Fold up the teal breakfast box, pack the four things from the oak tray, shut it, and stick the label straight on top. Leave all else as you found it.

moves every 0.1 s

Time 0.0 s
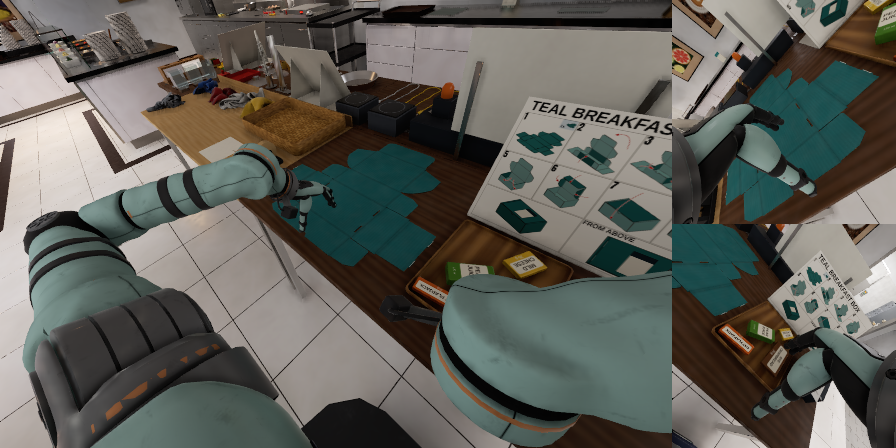C546 R533587280500600500568500573081t513490603i518589604m503590605e582514241 L475599350500600500432500427081t513510603i518411604m503410605e390559307 E543539

R500499499 L500498499
R500495498e495489498 L500494498e499492502
R500487498e487470492 L500486498501500500500e499478500
R499478497501500500500e483458489 L499478498e498467500
R499475497e483458489 L499475497e499463501
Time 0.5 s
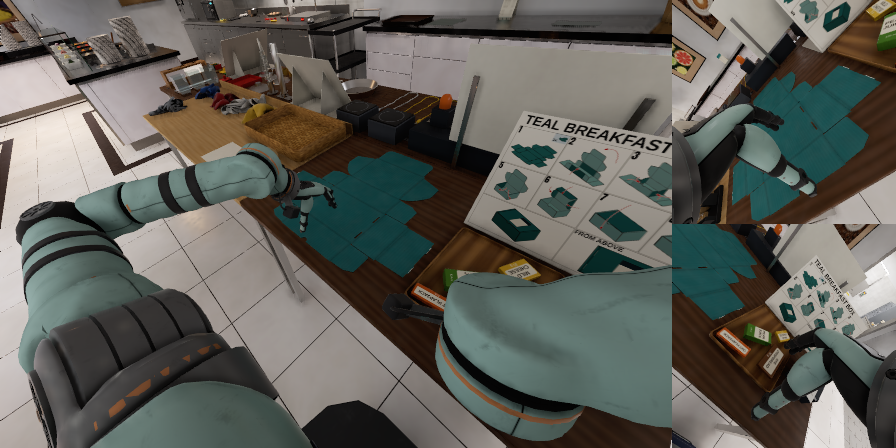C545 R535587282500600501568499573081t513490603i518589604m503590605e579509240 L478599352500600501432501427081t513510603i518411604m503410605e392557310 E543539

R500478498e485463491 L499478498e500463502
R501486500e488474494 L500486499e502471503
Re491485497 L501495500e502484503
L502500500499500500500
R501499500 L501498500
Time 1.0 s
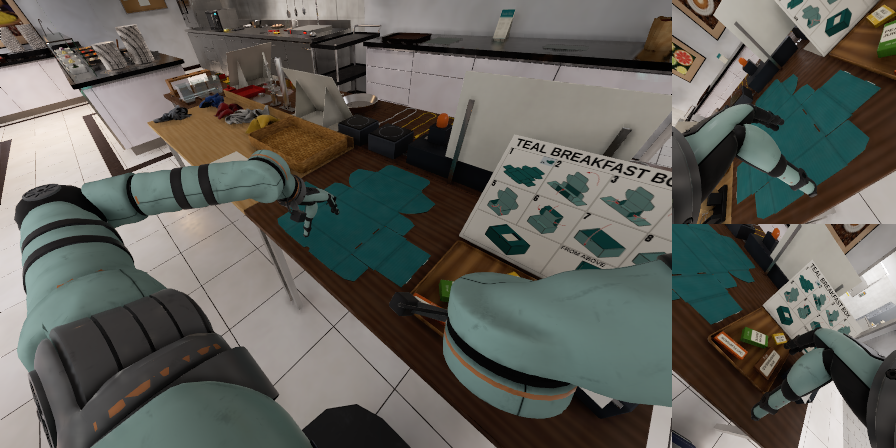C544 R538590285500600500568500573081t513490603i518589604m503590605e576503240 L481602355500600500432500427081t513510603i518411604m503410605e395551314 E543539

R500498499500500500500
hold
R500498497
B499504500
B498511499
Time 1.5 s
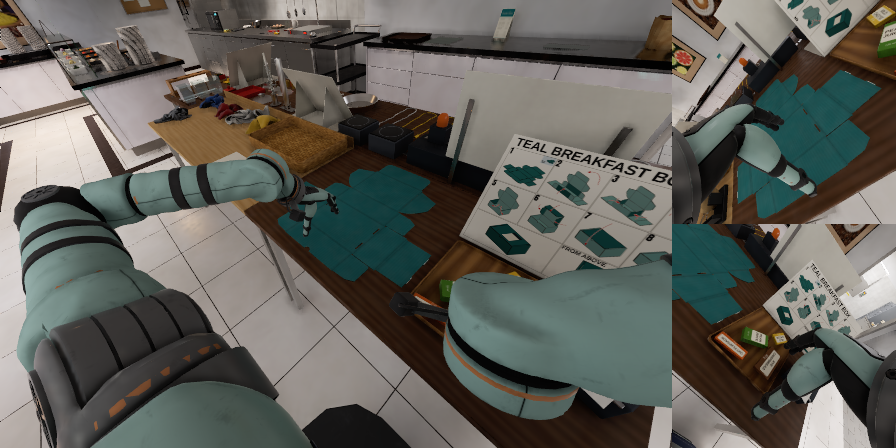C544 R538590285500600500568500573081t513490603i518589604m503590605e576503240 L480601355500600500432500427081t513510603i518411604m503410605e394552314 E543539

B498519498
L497500501 B497527498
B496535498
B495542497
B494548496
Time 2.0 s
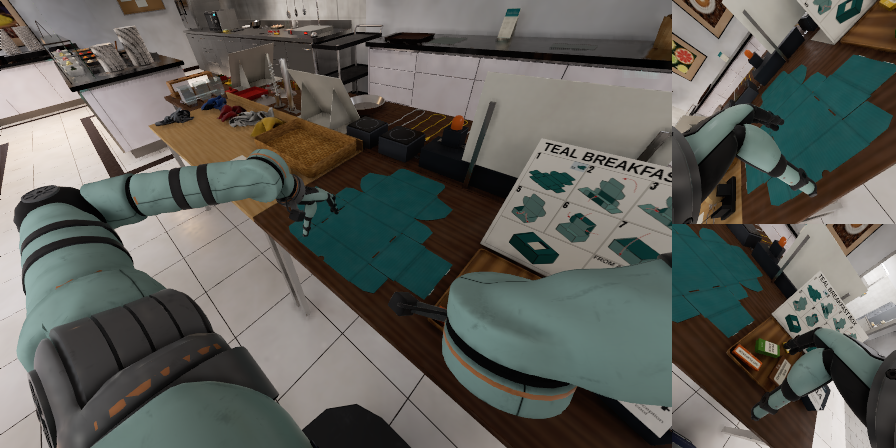C544 R538590285500600500568500573081t513490603i518589604m503590605e578503239 L480601355500600500432500427081t513510603i518411604m503410605e396552312 E543539

B493553496
B492558496
B492563496
B492566495
B492568495
